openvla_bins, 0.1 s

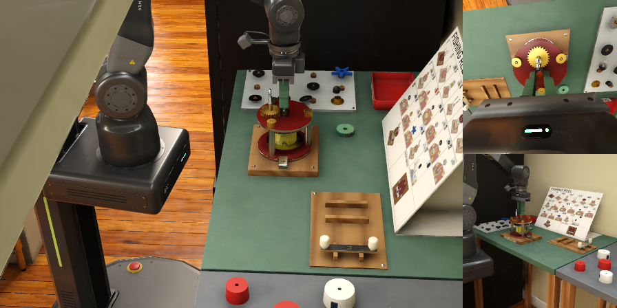R 120 -123 1716, 4 81 58, 10 -58 81, 15. Base. Camera 1041, -4 -81 -58

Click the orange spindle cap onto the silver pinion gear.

128 131 130 128 128 128 0 128 128 128
